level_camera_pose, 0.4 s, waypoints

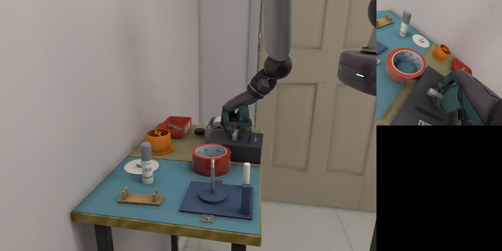R 136 319 868, 0 100 0, -95 0 32, 8, tips 15 32 124, 24 54 126, 6 55 125, -9 40 63, -21 39 57. Camera 387, -1 32 95, 100 2 0
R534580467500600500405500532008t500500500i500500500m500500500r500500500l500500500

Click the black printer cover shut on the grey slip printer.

R534569467500600500405500532000t503522492i497489496m499492496r500500496l500500497
